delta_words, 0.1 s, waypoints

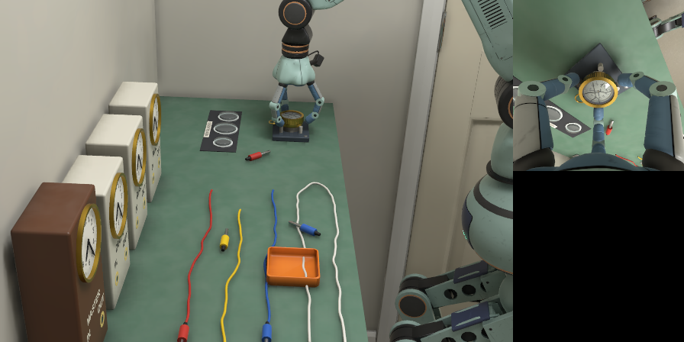R 98 636 1492, 0 100 1, 32 1 -95, 63, tips 0 -40 145, 34 20 143, -34 20 143. Base. Camera 678, 1 46 89, 100 -3 0

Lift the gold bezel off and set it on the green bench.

R right 0 cw 14 open 2t500499499i501500500m499500500 B501500500
